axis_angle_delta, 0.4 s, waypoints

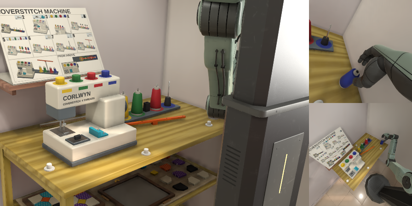R 540 -543 134, 16 -10 -98, 83 -52 19, 60, tips 19 17 149, 31 96 150, 8 96 150, -13 48 79. Base. Camera -598 759 615, 74 -60 -31, -61 -79 6

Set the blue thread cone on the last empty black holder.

position: 0.0 -0.1 -3.6; rotation: 0.25 -0.02 0.97 0.3; gripper: 5.7; thumb: 0.0 0.2 0.0; index: 0.0 -0.2 0.0; middle: 0.0 -0.2 0.0; ring: 0.0 0.0 -0.1
base: 0.0 0.0 0.0
